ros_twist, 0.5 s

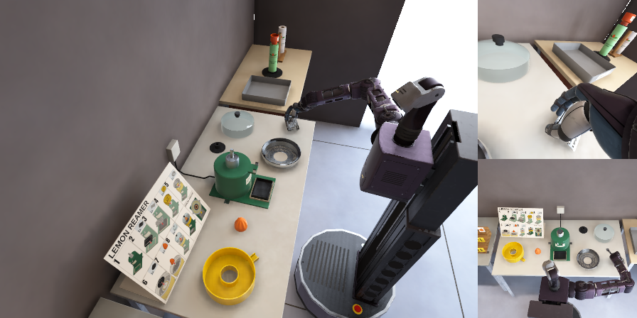R 501 -437 833, 22 30 -93, 61 -79 -11, 22, tips 12 22 105, 20 57 106, 5 57 105, -8 34 56, -18 33 50. Base. Camera 284 831 1823, 26 -65 -72, -93 -36 -2

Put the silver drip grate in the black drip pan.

twist: {linear: {x: 0.012, y: -0.198, z: -0.008}, angular: {x: 0.11, y: 0.01, z: -0.48}}
gripper: {position: 0.022}
thumb: {thumb_x: 0.000, thumb_y: 0.000, thumb_z: 0.000}
index: {index_x: 0.000, index_y: 0.000, index_z: 0.000}
middle: {middle_x: 0.000, middle_y: 0.000, middle_z: 0.000}
ring: {ring_x: 0.000, ring_y: 0.000, ring_z: 0.000}
little: {little_x: 0.000, little_y: 0.000, little_z: 0.000}
cmd_vel: {linear: {x: 0.000, y: 0.000}, angular: {z: 0.000}}
